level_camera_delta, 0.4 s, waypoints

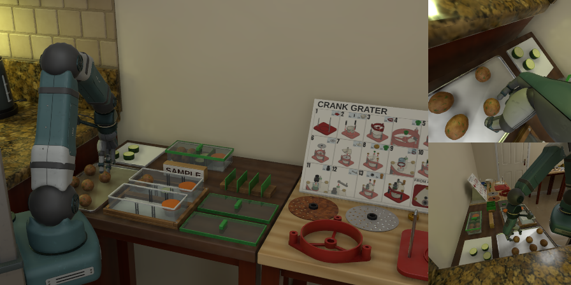R -360 750 1622, -8 89 -45, 14 46 88, 28, tips 15 17 125, 15 77 126, 7 44 74. Base. Camera 797, 0 38 93, 100 1 0

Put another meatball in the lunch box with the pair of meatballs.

R499516500500500500501t500500500i500500500m500500500
